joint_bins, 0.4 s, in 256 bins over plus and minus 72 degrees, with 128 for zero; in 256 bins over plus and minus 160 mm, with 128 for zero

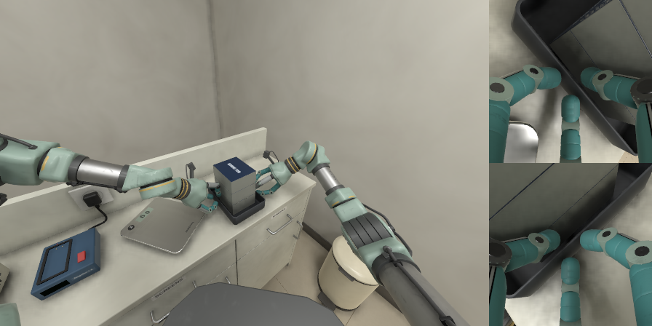R joints 67 7 -36 56 -129 111 -147, 603 41 804, -14 77 -62, 80 -28 -53, 22, tips 0 -19 147, 16 9 147, -16 9 147. L joints -61 128 47 126 -141 40 37, 528 185 801, 58 -37 -73, 43 -62 65, 21, tips 0 19 146, 16 -9 146, -16 -9 146. Torso joints 172. Camera 115 14 1229, 84 12 -54, 14 -99 0

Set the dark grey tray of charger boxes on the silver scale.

127 128 127 126 128 127 126 40 128 128 128 128 128 128 128 128 128 128 130 124 128 122 125 135 42 128 128 128 128 128 128 128 128 128 127
